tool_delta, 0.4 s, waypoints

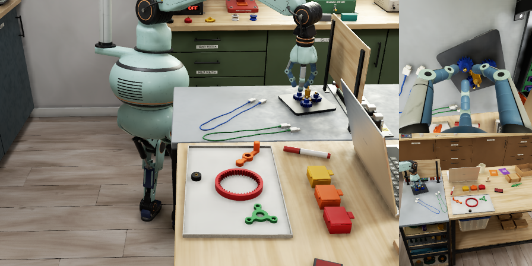R 355 677 1580, 0 100 -1, 79 0 -62, 30, tips 0 -23 146, 20 12 147, -20 11 146. Base. Camera 1621, 0 48 88, 100 0 0

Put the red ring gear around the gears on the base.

R500500492500500500504t500493500i506503500m495504500 B499500500
